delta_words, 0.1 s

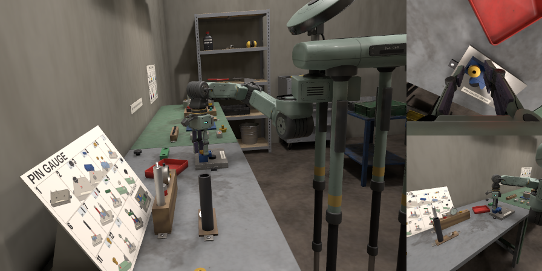R -29 369 1223, 0 100 0, -57 0 82, 41. Base. Camera 446, -2 25 97, 100 7 0

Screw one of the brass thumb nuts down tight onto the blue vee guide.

R ccw 30 B500500500
